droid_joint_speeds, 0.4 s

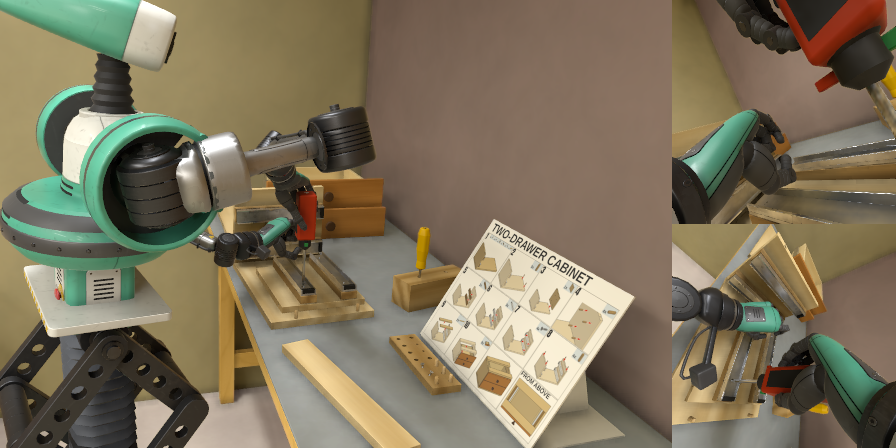R joints 106 10 -105 102 57 -57 40, 453 132 213, 34 -20 -92, 51 86 0, 35, tips 4 16 124, 19 65 124, 5 68 124, -13 72 121, -30 66 110. L joints 22 56 -59 110 -55 -63 119, 532 244 110, 82 5 -57, -55 -24 -80, 10, tips 17 -29 106, 18 -65 108, 7 -44 74, -10 -40 66, -21 -39 60. Torso joints 317. Base. Camera -234 -1080 646, 52 80 -30, 85 -53 5

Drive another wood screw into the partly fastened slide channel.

[-0.01, 0.00, -0.01, 0.00, -0.02, 0.01, 0.00, 0.79, 0.000, 0.000, 0.000, 0.000, 0.000, 0.000, 0.000, 0.000, 0.000, 0.000, 0.000, 0.000, 0.000, 0.000, 0.000, 0.00, 0.00, 0.00, 0.00, 0.00, 0.00, 0.00, 0.89, 0.000, 0.000, 0.000, 0.000, 0.000, 0.000, 0.000, 0.000, 0.000, 0.000, 0.000, 0.000, 0.000, 0.000, 0.000, 0.000, 0.000, 0.000, 0.000]
